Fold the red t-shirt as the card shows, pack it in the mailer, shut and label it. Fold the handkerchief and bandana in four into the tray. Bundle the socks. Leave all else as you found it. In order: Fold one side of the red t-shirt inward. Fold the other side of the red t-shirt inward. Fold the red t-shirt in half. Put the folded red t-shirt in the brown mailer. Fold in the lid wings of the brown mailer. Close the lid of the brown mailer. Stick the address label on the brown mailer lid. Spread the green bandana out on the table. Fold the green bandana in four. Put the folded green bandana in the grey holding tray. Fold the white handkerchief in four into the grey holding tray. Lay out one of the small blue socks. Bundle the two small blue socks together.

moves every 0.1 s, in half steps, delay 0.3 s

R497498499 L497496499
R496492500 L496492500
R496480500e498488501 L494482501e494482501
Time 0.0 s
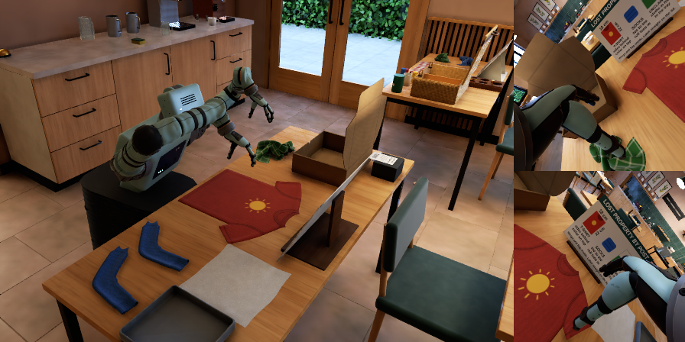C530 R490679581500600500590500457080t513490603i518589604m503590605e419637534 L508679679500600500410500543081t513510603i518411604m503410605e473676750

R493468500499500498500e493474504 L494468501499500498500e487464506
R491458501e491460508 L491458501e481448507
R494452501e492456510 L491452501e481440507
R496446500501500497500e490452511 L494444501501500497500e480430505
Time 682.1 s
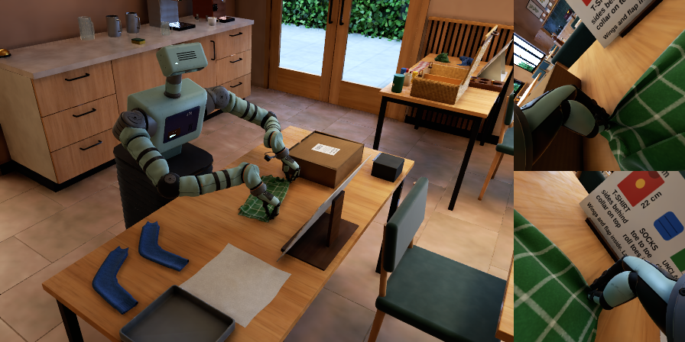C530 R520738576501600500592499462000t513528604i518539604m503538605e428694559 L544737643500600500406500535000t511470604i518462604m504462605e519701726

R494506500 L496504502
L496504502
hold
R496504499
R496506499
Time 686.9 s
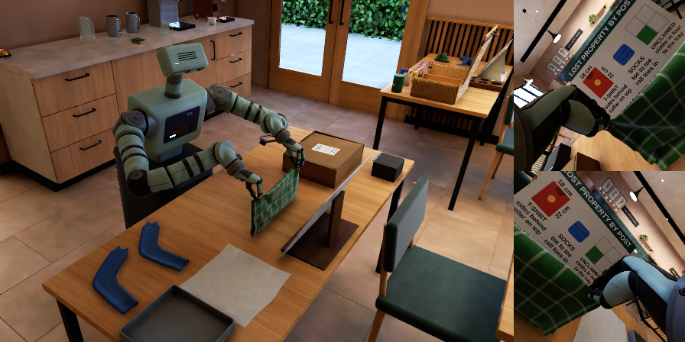C530 R504699548525595483579470446000t513529604i518540605m503538605e406681542 L545699607526595483425531558000t511470604i518462604m504463605e528691698

R472532518497500497500 L471532519499500499500
R470534521497500497500 L470534521497500497500
R470532521497500497500e477520501 L470534521498500496500
R470532521e477518501 L470532521498500496500
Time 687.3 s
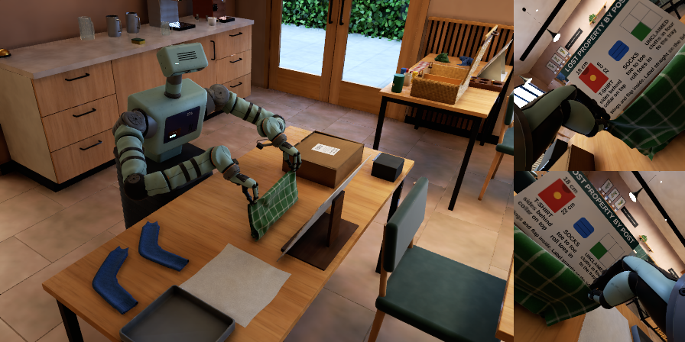C530 R501705551526595482578468446000t513529604i518540605m503538605e402686542 L542705610526595482425531558000t511470604i518462604m504463605e526696702

R470534521498500496500e477524504 L470534521498500496500
R471534519 L471534519497500497500
R471534519497500497500 L471534519496500496500e487518523
R471534519496500496500 L470534521497500494500
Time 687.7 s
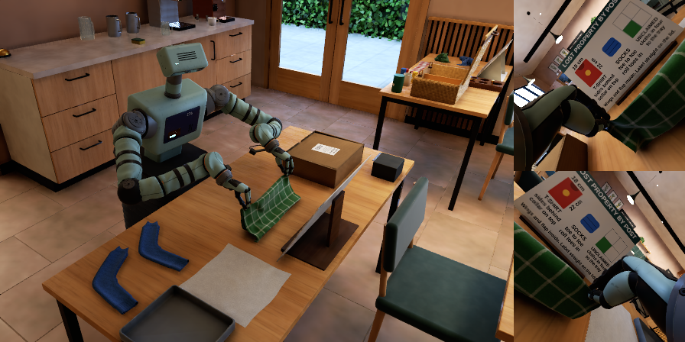C530 R494713555528594480577465447000t513529604i518539605m503538605e396691543 L535713614529594480426535557000t511470604i518462604m504463605e523702707

R471534522496500493500 L470534521497500494500
R470532521496500493500 L470532521497500494500
R470532521496500493500 L470532521496500493500
R468532522496500493500 L468532522496500493500
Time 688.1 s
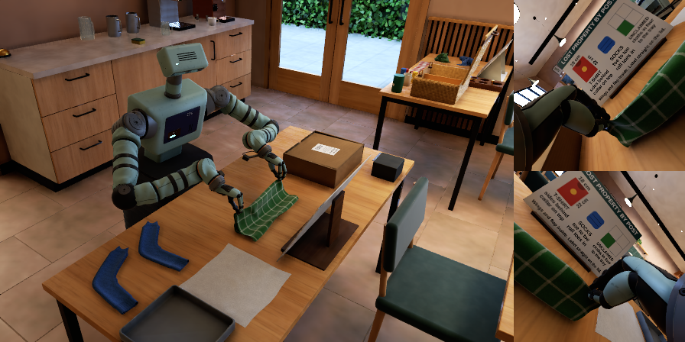C530 R488722559532592478576461448000t513529604i518539605m503538605e390698545 L529722619532592478427539556000t511470604i518462604m504463605e519707713

R468530522496500493500e473522511 L467530524496500493500
R470526521496500493500e476518511 L470526521496500493500
R471520519496500493500e476516511 L472520518496500493500
R477514516496500496500 L477514516497500494500
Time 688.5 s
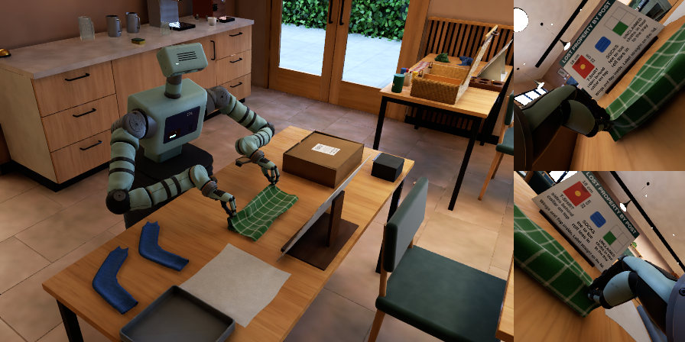C530 R480730564538589474573454450000t513529604i518539605m503538605e383704547 L521730624537589474429545555000t511470604i518462604m504463605e514712718

R483510512497500497500 L483510512497500497500
R492504506 L492504506499500499500
R497500503
L499498501
